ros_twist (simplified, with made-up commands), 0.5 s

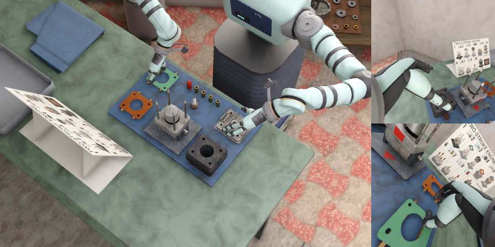R 484 -174 77, 0 0 -100, 100 0 0, 18, tips 13 19 91, 14 61 91, 5 37 63. L 575 238 316, 0 -71 -71, -100 0 0, 81, tips 13 10 103, 18 -89 104, 3 -90 105. Base. Camera 1276 623 1719, -37 -31 -87, -62 79 -2

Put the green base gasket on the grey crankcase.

right_twist: {linear: {x: 0.006, y: -0.016, z: -0.023}, angular: {x: 0.00, y: 0.00, z: 0.00}}
right_gripper: {position: 0.018}
right_thumb: {thumb_x: 0.000, thumb_y: 0.000, thumb_z: 0.000}
right_index: {index_x: 0.000, index_y: 0.000, index_z: 0.000}
right_middle: {middle_x: 0.000, middle_y: 0.000, middle_z: 0.000}
left_twist: {linear: {x: 0.000, y: -0.001, z: 0.000}, angular: {x: 0.00, y: 0.00, z: 0.00}}
left_gripper: {position: 0.081}
left_thumb: {thumb_x: 0.000, thumb_y: 0.000, thumb_z: 0.000}
left_index: {index_x: 0.000, index_y: 0.000, index_z: 0.000}
left_middle: {middle_x: 0.000, middle_y: 0.000, middle_z: 0.000}
cmd_vel: {linear: {x: 0.000, y: 0.000}, angular: {z: 0.000}}
